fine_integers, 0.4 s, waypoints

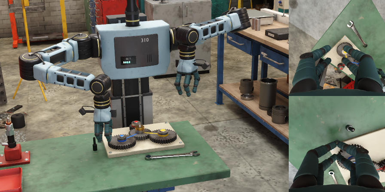R 415 -204 72, 0 0 -100, -95 32 0, 1, tips 18 -8 128, 19 9 128, -19 5 130, -19 -5 130. L 405 138 226, 0 0 -100, 68 -73 0, 29, tips 18 23 131, 19 -23 131, -19 -23 131, -19 23 131. Base. Camera 1954 -373 796, -92 20 -34, 23 97 -4
41516,-20382,7200,18248,-25539,3,65,1841,-802,12829,1857,884,12837,-1857,481,12957,-1857,-492,12967,40478,13821,22622,-29219,-11448,21,2946,1837,2292,13108,1857,-2274,13105,-1857,-2293,13094,-1857,2289,13058,0,0,0

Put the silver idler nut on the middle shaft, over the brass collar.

40559,-18143,8016,26902,-16156,-91,0,1845,797,11932,1857,-1615,11309,-1857,-2319,10959,-1857,2403,10970,40465,13796,22630,-29218,-11447,21,2897,1833,2288,13111,1857,-2268,13111,-1857,-2220,13127,-1857,2233,13048,-12,-7,1
